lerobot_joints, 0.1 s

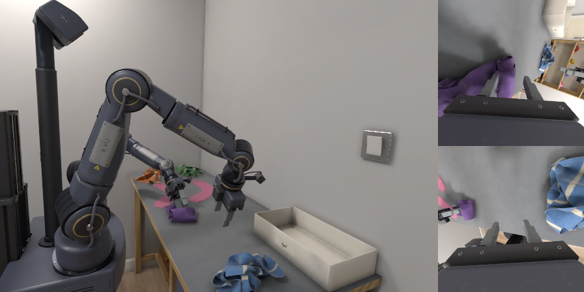R joints -14 20 -34 97 16 68 -25, 437 -256 911, 0 42 -91, 0 -91 -42, 53. L joints 56 57 63 116 -28 31 21, 427 81 810, 11 -80 -59, 8 -58 81, 55. Torso joints 409. Base. Camera 94 -906 1231, 44 89 -14, 90 -44 4
{"right_j1.pos": -13.7, "right_j2.pos": 19.6, "right_j3.pos": -33.7, "right_j4.pos": 97.0, "right_j5.pos": 16.3, "right_j6.pos": 68.5, "right_j7.pos": -25.0, "right_grip.pos": 48, "left_j1.pos": 56.5, "left_j2.pos": 57.2, "left_j3.pos": 63.0, "left_j4.pos": 115.7, "left_j5.pos": -28.2, "left_j6.pos": 31.4, "left_j7.pos": 20.8, "left_grip.pos": 50, "t1.pos": 409.0, "forward.pos": 0.0, "left.pos": 0.0, "turn_left.pos": 0.0}

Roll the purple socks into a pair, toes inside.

{"right_j1.pos": -13.7, "right_j2.pos": 19.6, "right_j3.pos": -33.7, "right_j4.pos": 97.1, "right_j5.pos": 16.3, "right_j6.pos": 68.5, "right_j7.pos": -25.0, "right_grip.pos": 48, "left_j1.pos": 57.1, "left_j2.pos": 57.1, "left_j3.pos": 63.5, "left_j4.pos": 115.6, "left_j5.pos": -28.0, "left_j6.pos": 32.0, "left_j7.pos": 20.5, "left_grip.pos": 50, "t1.pos": 409.0, "forward.pos": 0.0, "left.pos": 0.0, "turn_left.pos": 0.0}
